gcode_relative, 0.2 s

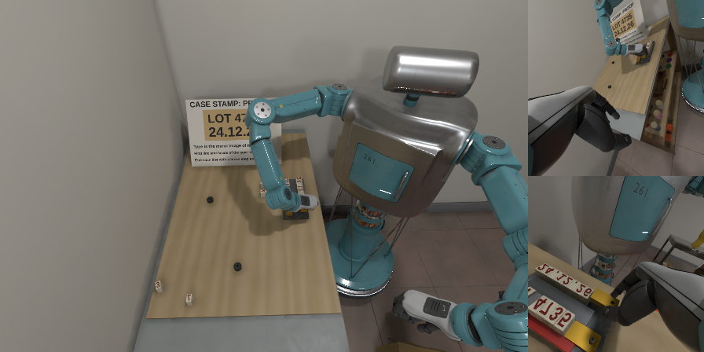R 341 -167 65, -29 -25 -92, -68 73 2, 10, tips 17 29 124, 16 62 126, 7 45 63. L 587 259 260, -2 2 -100, -6 100 2, 21, tips 15 -22 125, 15 -72 126, 7 -43 74. Base. Camera 940 154 925, -53 -46 -72, -64 76 -1

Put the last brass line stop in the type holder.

T1 G91 G1 X-1.0 Y-0.7 Z-4.6 A0.1 B0.0 C0.2 S0.0
T2 G91 G1 X0.0 Y0.0 Z0.0 A0.0 B0.0 C0.0 S20.7
